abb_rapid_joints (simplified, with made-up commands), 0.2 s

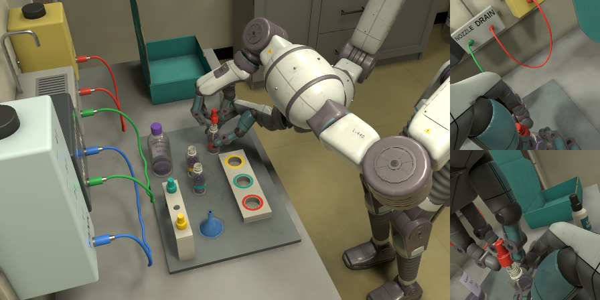R joints 23 13 -40 111 -50 -86 142, 647 -91 64, 86 11 -50, 12 -99 0, 25, tips 21 34 153, 31 80 155, 5 79 154. L joints 72 21 -74 110 20 -92 75, 649 -96 129, 5 -1 -100, -100 2 -5, 14, tips 22 -42 153, 30 -73 155, 6 -78 155. Torso joints 517. Base. Camera 890 853 901, -20 -71 -67, -96 29 -2
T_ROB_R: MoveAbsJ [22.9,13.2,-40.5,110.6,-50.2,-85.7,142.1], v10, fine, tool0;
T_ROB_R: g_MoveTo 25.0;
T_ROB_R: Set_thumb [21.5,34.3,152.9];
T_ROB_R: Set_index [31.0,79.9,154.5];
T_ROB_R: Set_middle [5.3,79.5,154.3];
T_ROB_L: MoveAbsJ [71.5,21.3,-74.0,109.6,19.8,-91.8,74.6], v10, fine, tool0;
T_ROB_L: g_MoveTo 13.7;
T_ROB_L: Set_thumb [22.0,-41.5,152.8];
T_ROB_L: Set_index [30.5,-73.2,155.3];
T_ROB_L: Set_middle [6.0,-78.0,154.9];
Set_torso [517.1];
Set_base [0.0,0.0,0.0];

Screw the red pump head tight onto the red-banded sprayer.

T_ROB_R: MoveAbsJ [22.9,13.1,-40.5,110.6,-50.3,-85.8,142.1], v10, fine, tool0;
T_ROB_R: g_MoveTo 10.4;
T_ROB_R: Set_thumb [25.4,71.0,139.7];
T_ROB_R: Set_index [29.7,56.9,146.4];
T_ROB_R: Set_middle [6.0,66.3,149.3];
T_ROB_L: MoveAbsJ [70.4,22.6,-73.7,110.9,18.5,-89.4,75.4], v30, fine, tool0;
T_ROB_L: g_MoveTo 0.0;
T_ROB_L: Set_thumb [22.4,-47.5,151.2];
T_ROB_L: Set_index [30.1,-68.8,154.0];
T_ROB_L: Set_middle [6.4,-75.9,153.3];
Set_base [-0.1,-0.1,0.0];
